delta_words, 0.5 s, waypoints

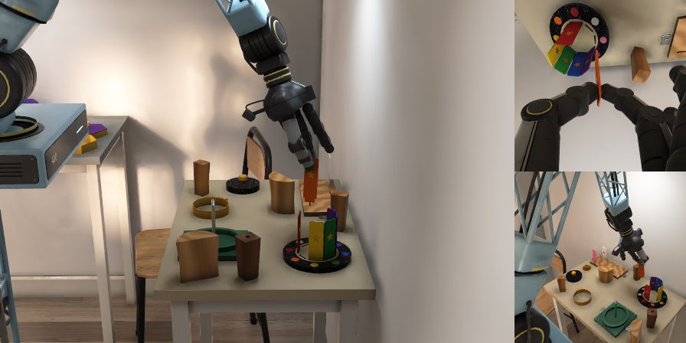R 110 467 1364, 35 91 -20, 25 12 96, 0, tips 0 -13 175, 30 95 176, 0 8 177, -30 104 173. Camera 1462, 0 34 94, 100 1 0

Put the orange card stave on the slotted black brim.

R left 20 up 12 near 98 tipaway 7 cw 34 tipright 4t500509496i500501500m500489496r500504498
